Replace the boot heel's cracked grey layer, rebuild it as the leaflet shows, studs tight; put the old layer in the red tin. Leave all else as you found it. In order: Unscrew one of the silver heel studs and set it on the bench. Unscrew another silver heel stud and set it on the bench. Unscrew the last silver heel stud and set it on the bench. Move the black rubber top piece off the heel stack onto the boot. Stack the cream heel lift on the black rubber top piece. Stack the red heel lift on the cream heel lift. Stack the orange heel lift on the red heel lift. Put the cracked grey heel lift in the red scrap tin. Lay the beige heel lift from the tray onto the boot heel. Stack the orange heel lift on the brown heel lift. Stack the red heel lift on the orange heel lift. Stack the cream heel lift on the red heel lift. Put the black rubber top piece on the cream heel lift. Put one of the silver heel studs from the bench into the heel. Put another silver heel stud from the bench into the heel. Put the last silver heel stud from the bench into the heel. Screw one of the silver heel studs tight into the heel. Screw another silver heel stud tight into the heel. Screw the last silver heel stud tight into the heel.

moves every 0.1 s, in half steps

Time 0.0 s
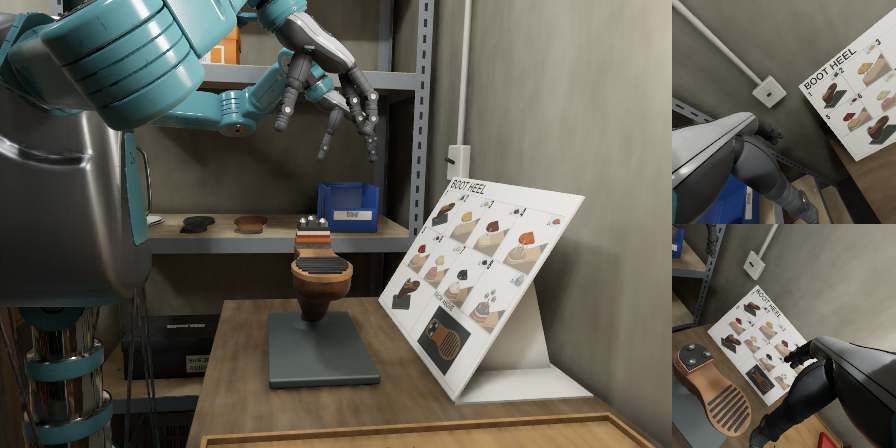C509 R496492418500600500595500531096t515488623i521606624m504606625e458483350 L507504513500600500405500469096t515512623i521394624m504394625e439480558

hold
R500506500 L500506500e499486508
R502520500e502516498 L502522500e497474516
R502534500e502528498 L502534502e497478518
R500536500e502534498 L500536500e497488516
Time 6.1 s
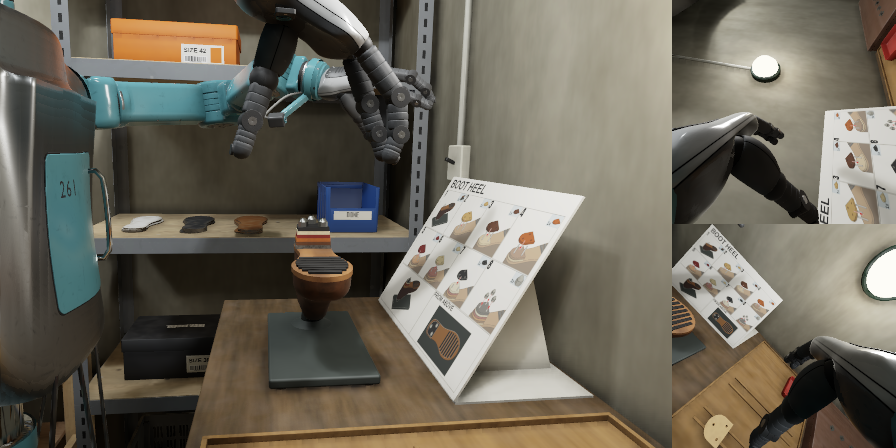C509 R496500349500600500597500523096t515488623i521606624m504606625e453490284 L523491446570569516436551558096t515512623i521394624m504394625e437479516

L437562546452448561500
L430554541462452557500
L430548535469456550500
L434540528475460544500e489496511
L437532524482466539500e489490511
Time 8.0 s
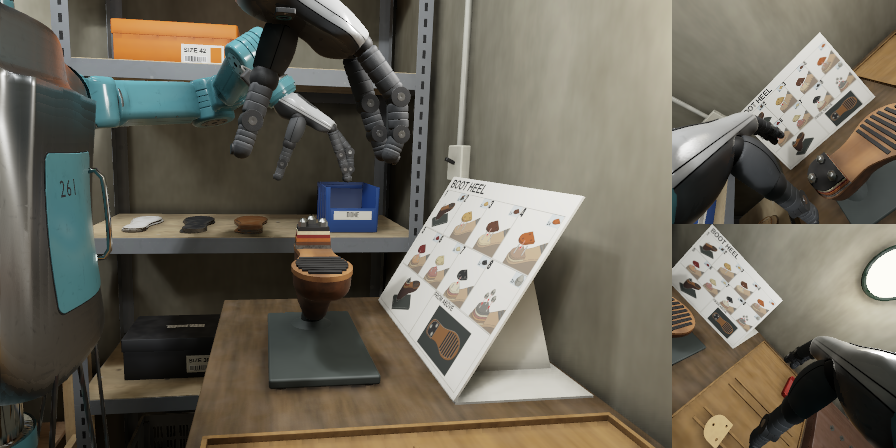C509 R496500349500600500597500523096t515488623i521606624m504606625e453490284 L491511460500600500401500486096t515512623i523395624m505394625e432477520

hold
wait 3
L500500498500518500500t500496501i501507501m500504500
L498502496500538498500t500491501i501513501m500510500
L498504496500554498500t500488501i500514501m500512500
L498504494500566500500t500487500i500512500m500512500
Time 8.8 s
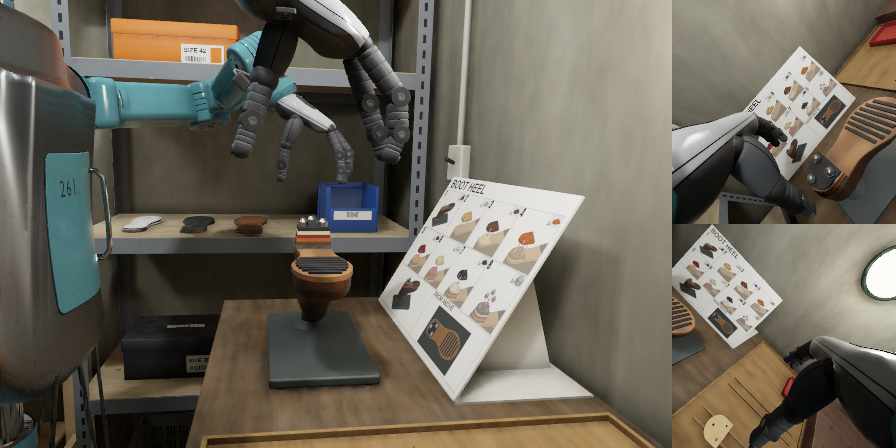C509 R496500349500600500597500523096t515488623i521606624m504606625e453490284 L491512459500600500401500510083t515503624i524407626m506403625e429479523

L497504492500574500500t500488500i500511500m500512500
L497506492500574500500t500488500i500511500m500512500
L498508496500574500500t500487500i500511500m500512500
L500508496500574500500t500488500i500512500m500512500
L500508494500574500500t500490500i500512500m500512500e515512489
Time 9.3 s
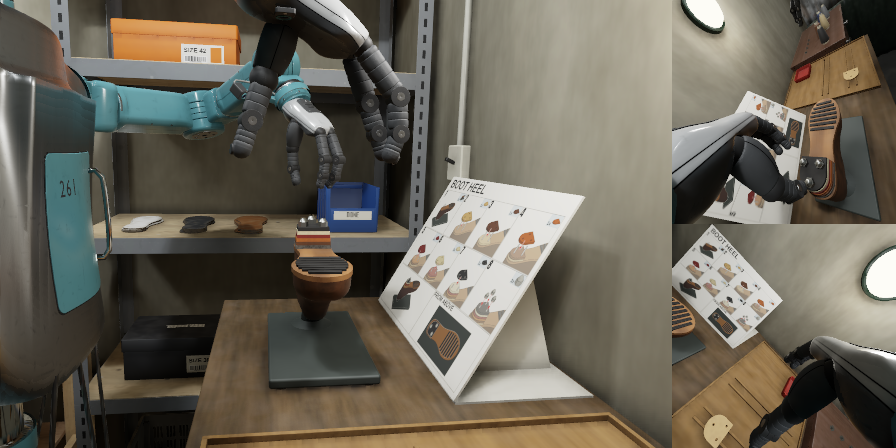C509 R496500349500600500597500523096t515488623i521606624m504606625e453490284 L490513458500600500429500570046t515484624i524425626m506421625e426484525

L500506494500574500500t500491500i500511500m500512500e523510482
L498508496500574500500t500491500i500506500m500510500
L498508496500576500500t500492500i500504500m500505500
L498510496502576500500t500496500m500503500
L500508494502574500500t500500499
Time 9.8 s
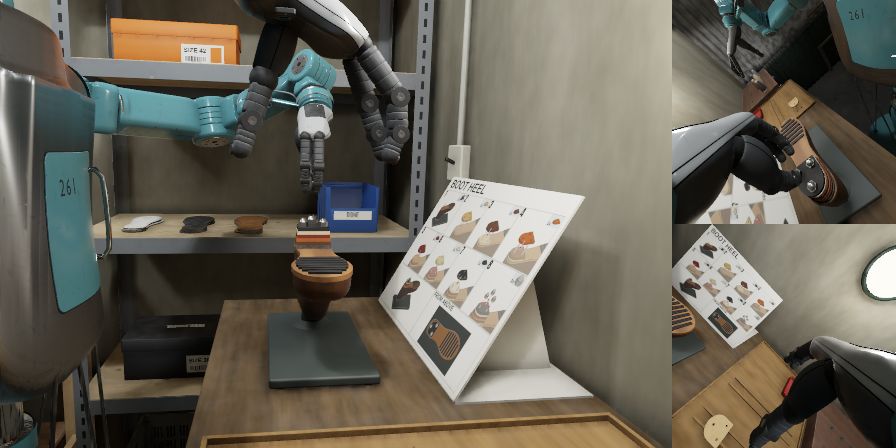C509 R496500349500600500597500523096t515488623i521606624m504606625e453490284 L489515456500600500490500599022t515472625i524435626m506434625e434488518

L500508494500574500500t500496499i499503499m500504499
L500508496500574500500t500498500i500500499m500501500e543494451
L500510496502574500500i500499500
L500508496502572498500
L498506494500562500500e533488452
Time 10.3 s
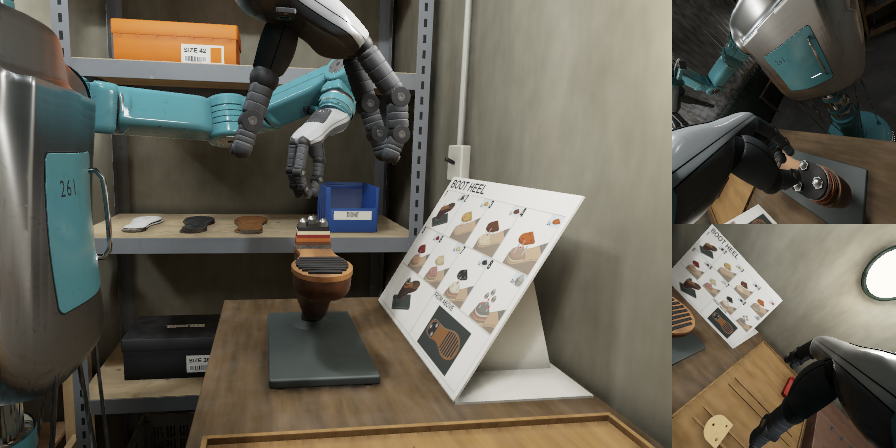C509 R496500349500600500597500523096t515488623i521606624m504606625e453490284 L489517455500600500554500584019t515471624i524436625m506436625e446487505

L498504496502546500500e522478467
L500502498502526500500
hold
hold
hold
hold
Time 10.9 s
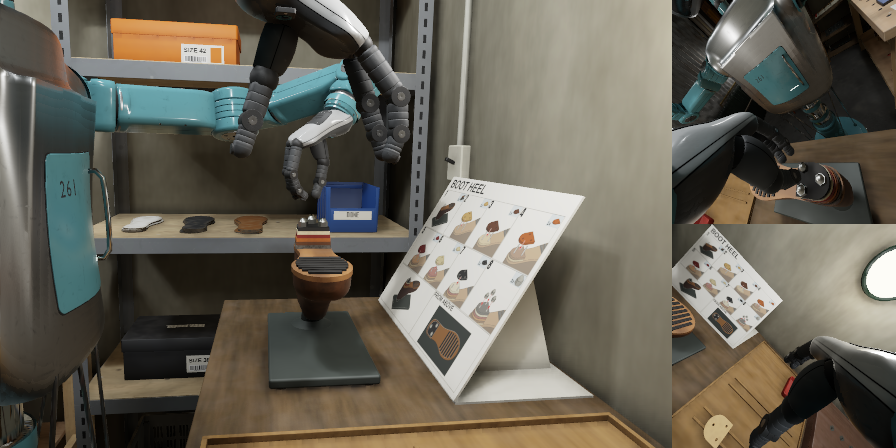C509 R496500349500600500597500523096t515488623i521606624m504606625e454490284 L489518455500600500572500570020t515470624i524435626m506436625e449485500

L500500506e494492506
L503502510e494488506
L503504518e495490508
L503508522e493494510
L506518524
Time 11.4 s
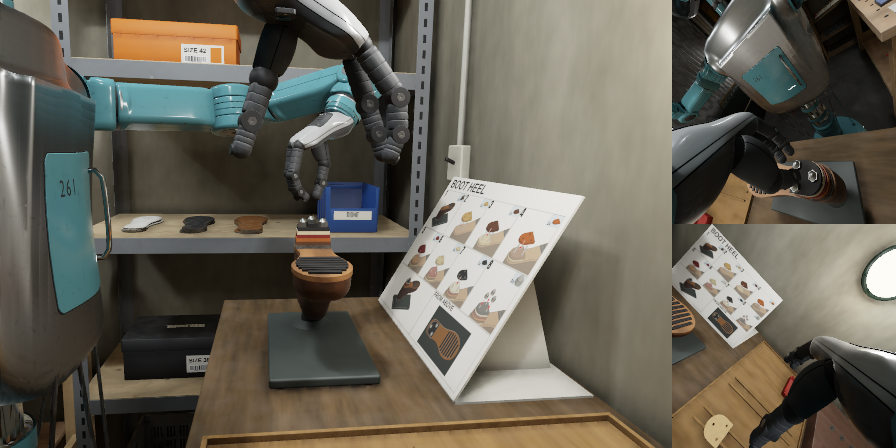C509 R496500349500600500597500523096t515488623i521606624m504606625e453490284 L489519458500600500571500570020t515470624i524435626m506436625e448483502

L505528520
L503530512
L500526506
L500522502
L500518500
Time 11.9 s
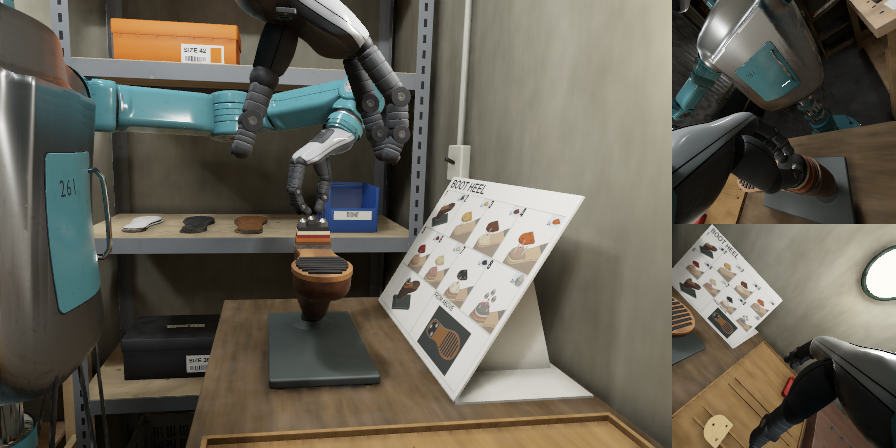C509 R496500349500600500597500523096t515488623i521606624m504606625e453490284 L490526461500600500571500570020t515470624i524435626m506436625e447486503

L500518500
L500518500
L500516500
L500512498
L502510498m500498501
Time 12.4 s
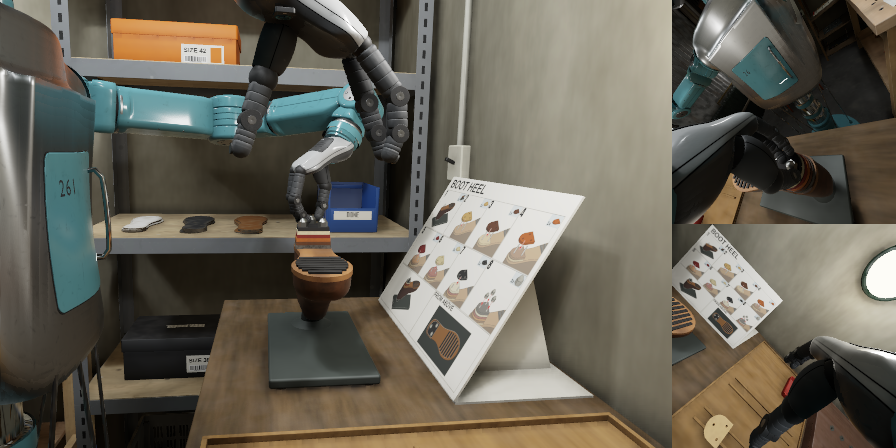C509 R496499349500600500597500523096t515488623i521606624m504606625e453490284 L490529461500600500571500570019t515470624i524435626m506438625e447488503

Lm501497501
hold
Lm500496501
Lt500497500i500503500m500500501
L500506498t500495500i500505500m500503501
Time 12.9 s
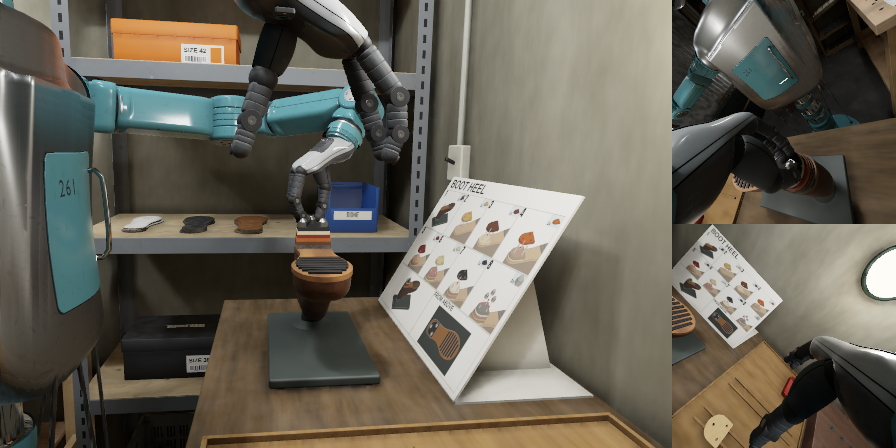C509 R496500349500600500597500523096t515488623i521606624m504606625e453490284 L490529461500600500571501570018t515470624i524436626m507438624e447488503

L502504500i500506500
Lt499500500i500507500m500504501
L502504500i500507500m499506500
Li500508499m499506499
L502506502500492498500i499509499m500506500
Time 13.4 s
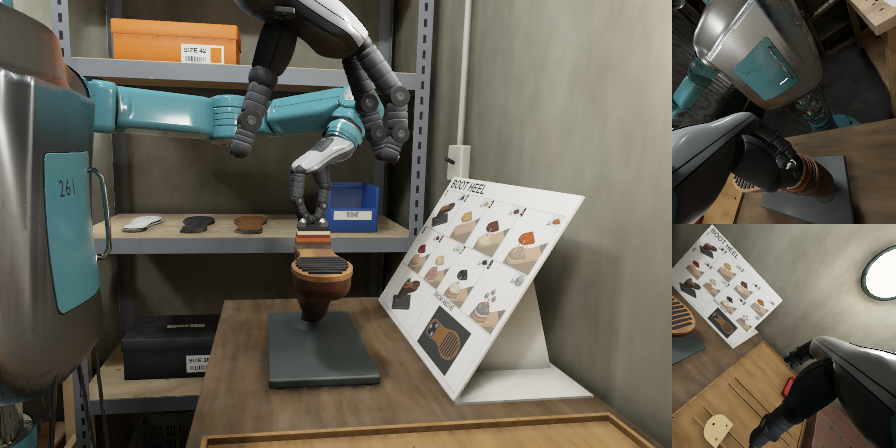C509 R496500349500600500597500523096t515488623i521606624m504606625e453490284 L490529461500600500571500570011t515470625i525443627m506444626e447488503

L502506502500454498500t500495499i499505498m500501499e475500540
L502506502502412500500t501491498i498504498m500503498
L504506504502390500500t502487497i498504498m499504497
L504504502500384500500t502488496m499506497
L502504502498384498500t502489497i499505498e422494571
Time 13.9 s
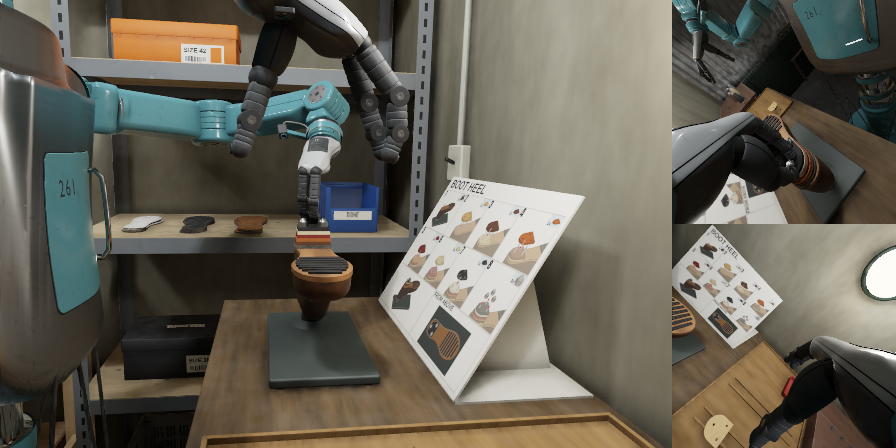C509 R496500349500600500597500523096t515488623i521606624m504606625e453490284 L490529461500600501506499600008t515467624i524444626m506444626e434489518

L502506502498386498500
L502506502498394498500
L502504502498400500500
L500504504498404500500
L500504504498404500500
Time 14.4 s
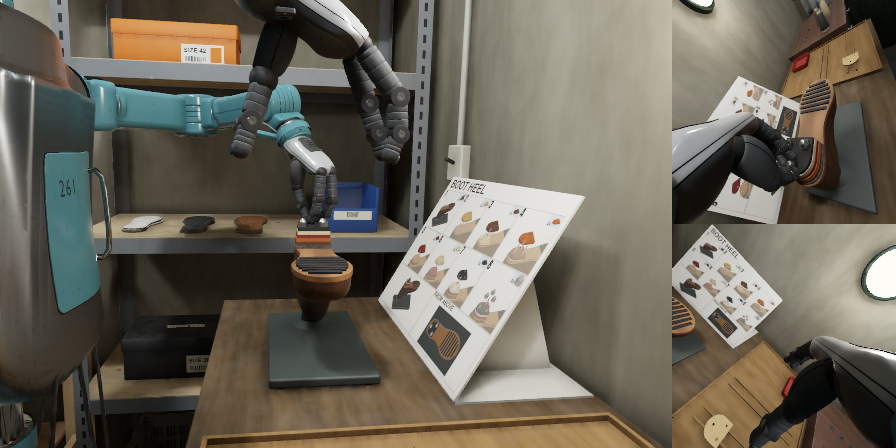C509 R496500349500600500597500523096t515488623i521606624m504606625e453490284 L490529461500600500417500556007t515467624i524444626m506444625e422484528

L500504502500402500500
L500506502500396500500
L500506502500388498500
L500504502500384498500
L500504502502384500500e580496429
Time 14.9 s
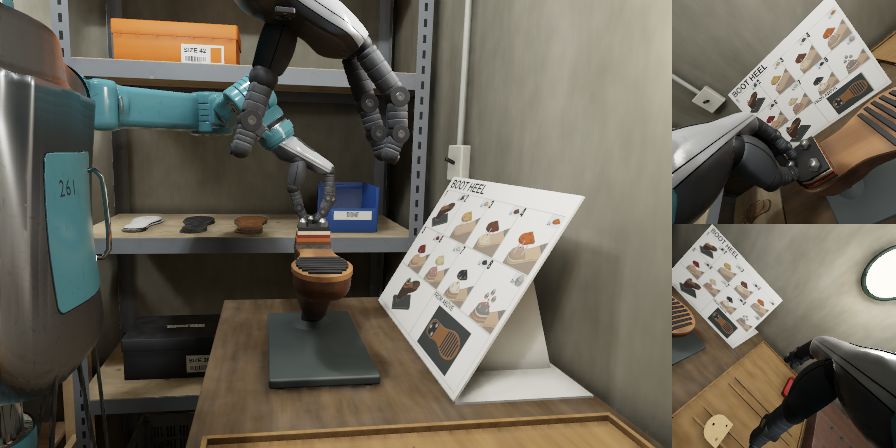C509 R496500349500600500597500523096t515488623i521606624m504606625e453490284 L491529461500600499407500463007t515467624i524445625m506444625e432484520

L500504502502386502500e577470419
L498506500502386502500e567438414
L498504502502386500500e554424410
L498504502502386500500e542426411
Re500500500 L498504502502384502500e532434412
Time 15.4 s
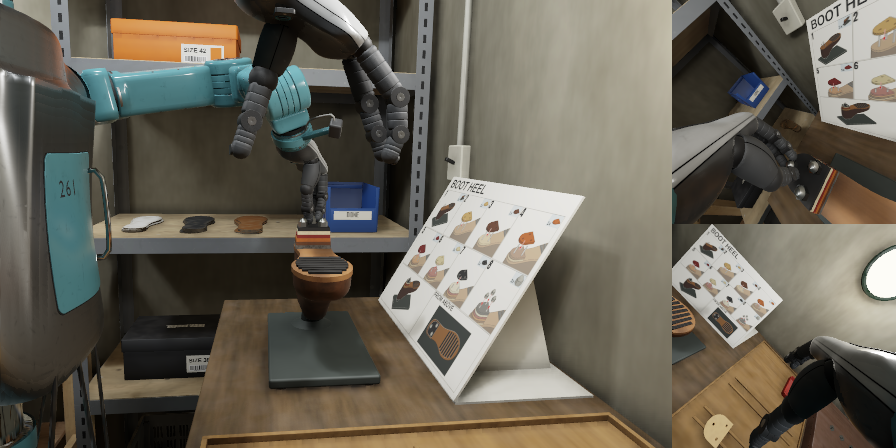C509 R496500349500600500597500523096t515488623i521606624m504606625e454490284 L490529461500600499484499401007t514467624i524445625m506444625e448469499

L498502500502402500500t501493498i499503499m500504498e519440423
L500498500502458500500t501498500i500501500m500501500e503454458
L500496502500518500500t500501500i500499500m500499500e489458491
L500496502500566500500t500501500m500499500
L500498502500594500500t500502500i500498500m500498500
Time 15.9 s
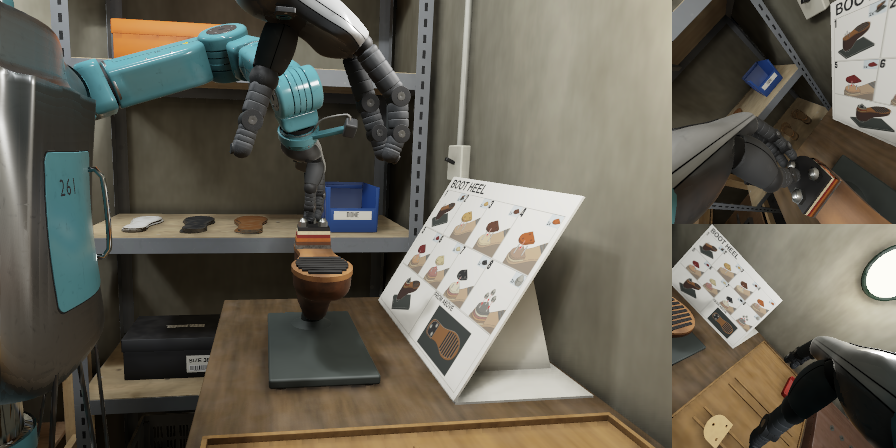C509 R496500349500600500597500523096t515488623i521606624m504606625e453490284 L490529461500600500483500401011t515469625i525443626m506443625e448457491

L500500500500604500500t500502500i500497500m500497500
L500500500500604500500t500504500i500493500m500493500
L500500500500604500500
L500500500500604500500t500501500
L500500500500604500500t500498500i499498500e435510578
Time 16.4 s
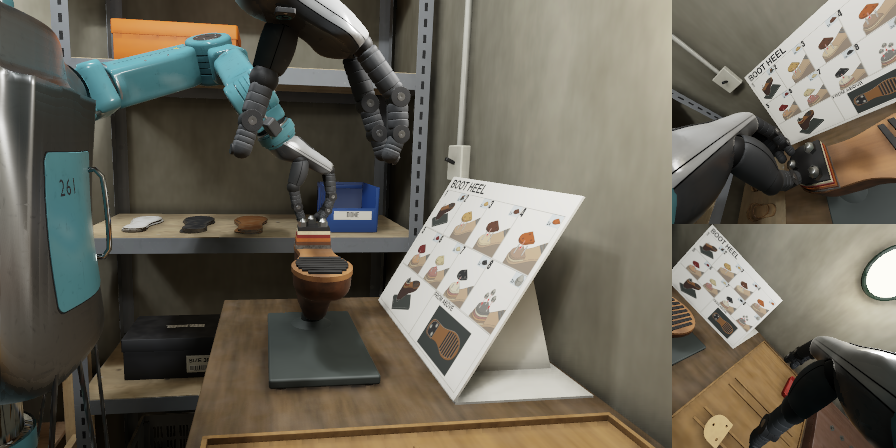C509 R496500349500600500597500523096t515488623i521606624m504606625e453490283 L490529461500600501409500458021t515473625i524436626m506436625e436456510

L502500500498604500500
L502498500498602500500
L500500500498598500500e449520547
L500500502498588500500
L502500502498578500500
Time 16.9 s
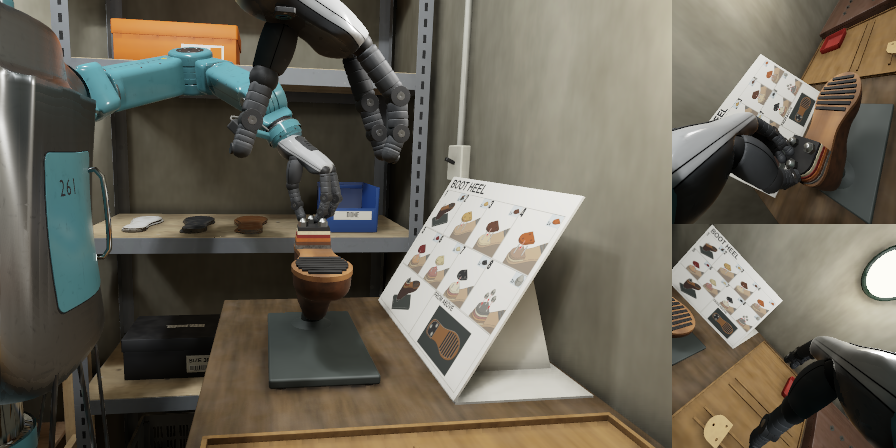C509 R496499349500600500597500523096t515488623i521606624m504606625e453490284 L490529461500600501410500543020t515471625i524436626m506436625e422460524

L504500500498572500500
L504498500500572500500e507554512
L502500500500574500500e515580509
L500502502500582500500e524582500
L500500502500594500500
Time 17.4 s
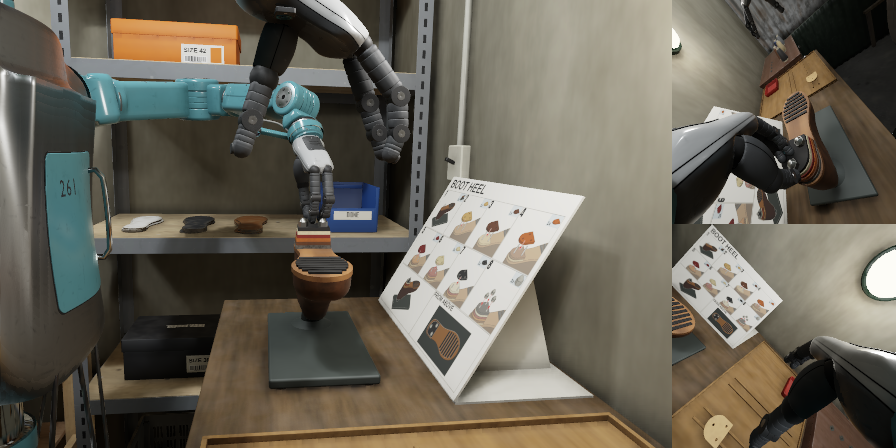C509 R496499349500600500597500523096t515488623i521606624m504606625e453490284 L491528461500600500452500588020t515471625i524436626m506436625e424475526

L500502498500602500500
L498502496500606500500
L498502498502606500500
L500500500502606500500e575502421
L500502498502594500500t500494500i500506500m500505500
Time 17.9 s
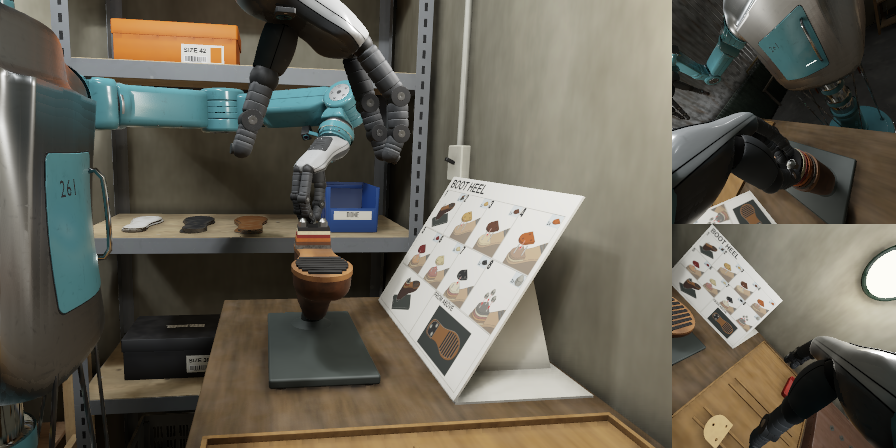C509 R496499349500600500597500523096t515488623i521606624m504606625e453490284 L490528461501600499551501586019t515470625i524436626m506437625e441482512

L500506498504568500500
L498510502504540500500t500494500i500506500m500504500
L498508504504518500500t500499499i500506499m501504500
Lm500504500
Lt501496499i500501500m500499500
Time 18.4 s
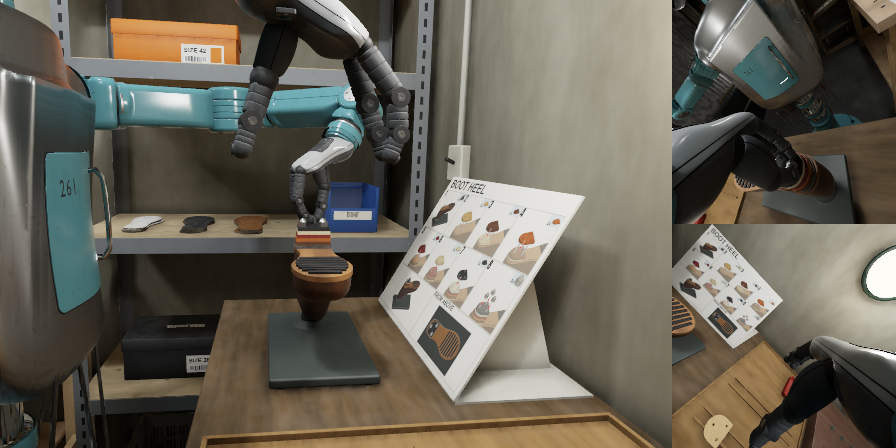C509 R496500349500600500597500523096t515488623i521606624m504606625e453490284 L490529461500600499571501570010t514468625i524444625m506444625e447482504

L502504500504500500500t501491498i500502499m500500499
Lt502486497i499503499m500501499
Lt502486496i499505498m500503498
L500504500502478500500
L500504500502436500500e461496553
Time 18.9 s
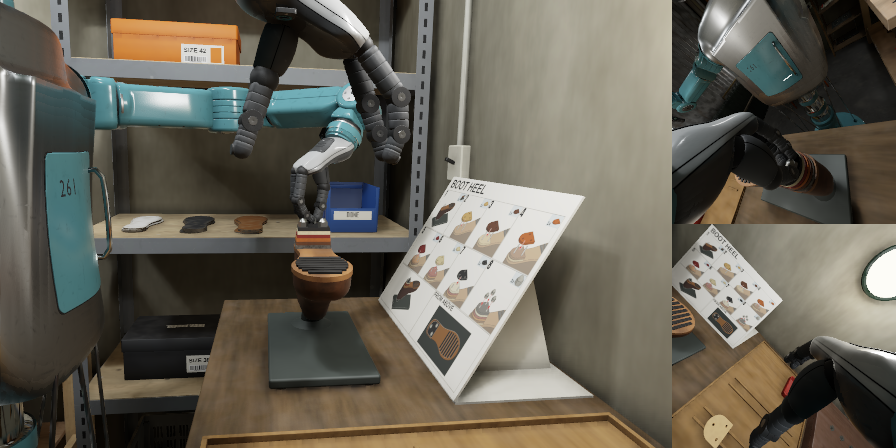C509 R496500349500600500597500523096t515488623i521606624m504606625e453490284 L490529461500600500567500574008t515466625i524443625m507443624e446482505

L500504500502402500500
L500504500502388500500
L500504500500386500500e423486575
L502504500500388498500
L502504500500394498500e439466544
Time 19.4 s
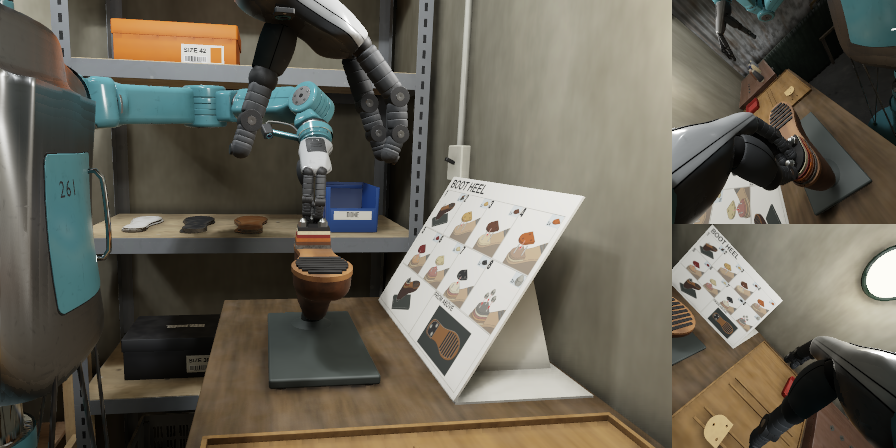C509 R496499349500600500597500523096t515488623i521606624m504606625e453490284 L490529461500600501469499595007t514465624i524443625m507442624e429479523

L502504500498406498500e454456527
L502504500498416500500
L502504500498420500500
Re500500500 L502504500500418500500e494484500
L502504502500418500500
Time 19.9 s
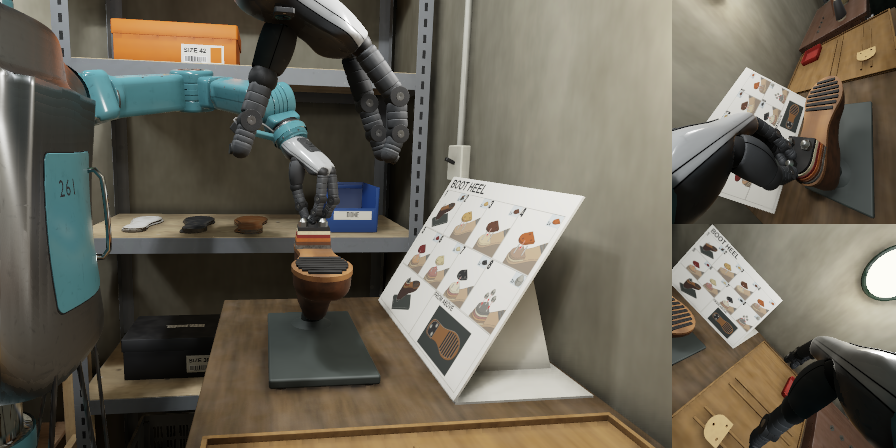C509 R496500349500600500597500523096t515488623i521606624m504606625e453490284 L490529461499600500412499547007t514465624i524444625m507442624e421470527

L502504502500412498500
L502504502500404498500
L502504502502396498500t504489497m499505499
L502504502502390498500
L502504502502386498500e577492425
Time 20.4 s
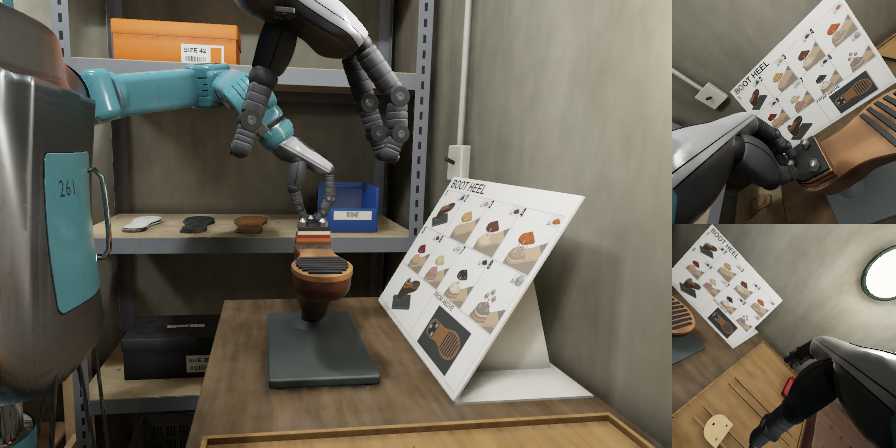C509 R496500349500600500597500523096t515488623i521606624m504606625e453490284 L490529461500600499409500459007t514465624i524443625m506443625e433468518

L502504502502384500500
L502504502502384500500e567484414
L500504502502386500500e550456405
L500504502502386500500e538440399
L500504504504384500500e528454408
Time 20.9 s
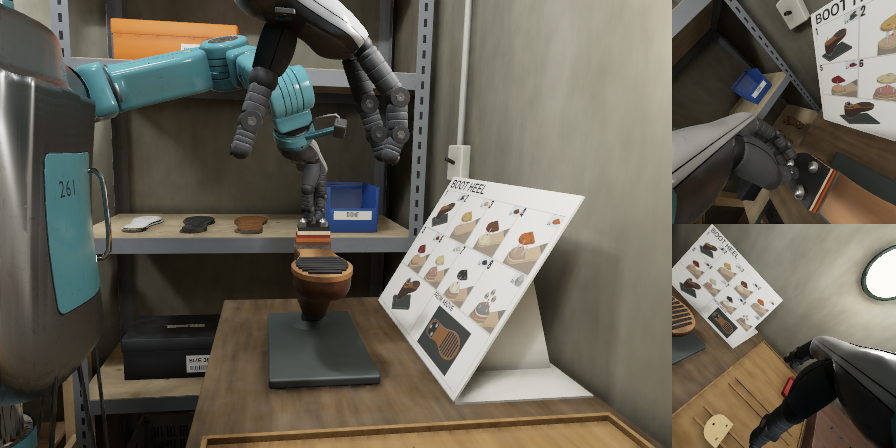C509 R496500349500600500597500523096t515488623i521606624m504606625e454490284 L490529461499600499489499401007t514466624i524443625m506443625e448461495

L500502504504412498500t502494498i499503499m500502499
L500498504502472498500t500499500i500501500m500501500
L500496504502530498500t500501500i500499500m500499500
L500496504502574498500t500501500i500498500m500498500e478476529
L500498502500596500500t500501500i500497500m500497500
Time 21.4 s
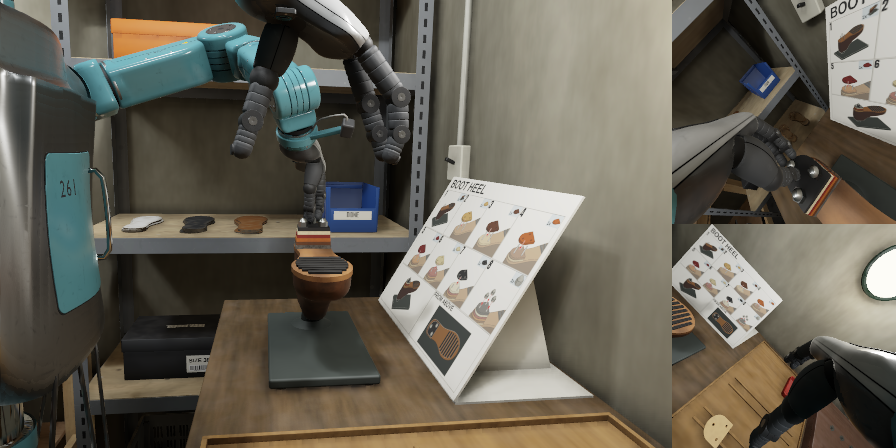C509 R496500349500600500597500523096t515488623i521606624m504606625e453490284 L490529461500600500480500402012t515469625i524442625m506442625e448456491

L500498502500604500500t499502500i500497500m500497500e460478559
L502498502500606500500t499503499i500495500m500495500
L502498500500606500500t500503499
L500500500500606498500t500501499e439506580
L500500500500606498500m501499500
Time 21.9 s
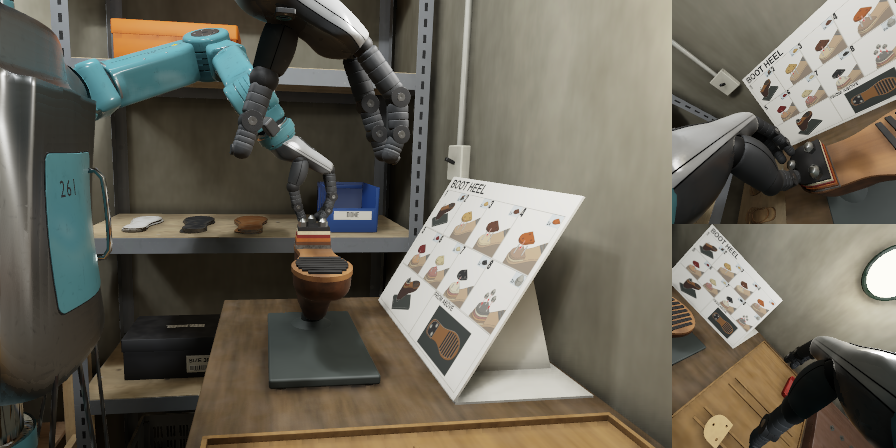C509 R496500349500600500597500523096t515488623i521606624m504606625e453490284 L490529461500600501408500461020t515471624i524436625m506437625e435454509

L500500500498604500500
L500500500498602500500i499500500e440518560
L500500500498598500500
L502498500500586500500t501499501
L504498500498576500500
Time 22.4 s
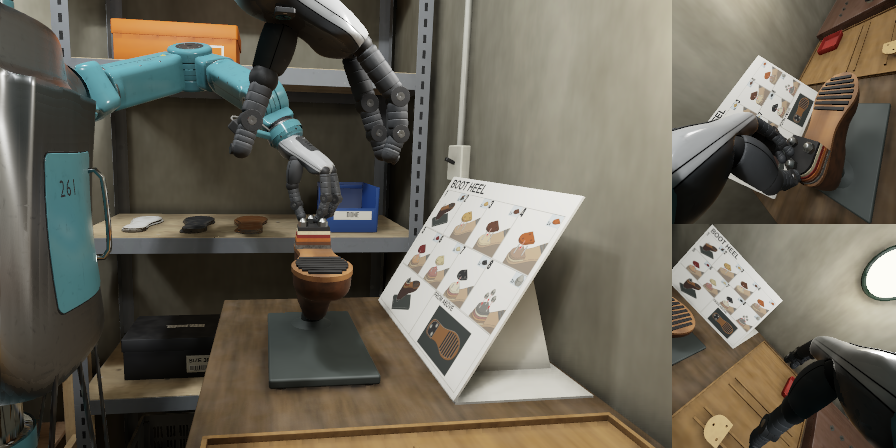C509 R496500349500600500597500523096t515488623i521606624m504606625e453490284 L490529461499600501411499545019t515471624i524436625m507437625e422458523

L504498500498574498500e493544520
L502498500498574498500e505572520
L500500502500576500500e515584511
L500502502500584500500e532580494
L500502500500596500500
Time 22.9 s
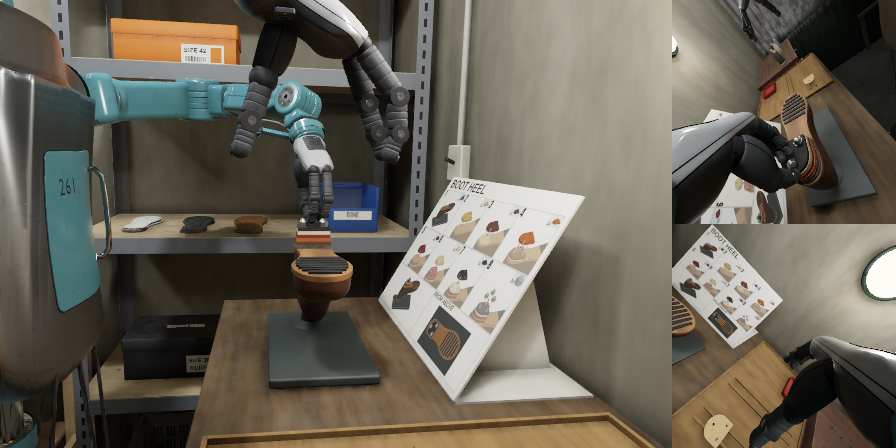C509 R496500349500600500597500523096t515488623i521606624m504606625e453490283 L491528461500600500455500589018t515470625i523436625m507437625e425475526

L500502498500604500500m500499501
L498502496502606500500m500498501
L498500498502606500500
L500500500502606500500t500498500m500501500e569500423
L500502500502590500500t500494500i500505500m500505500
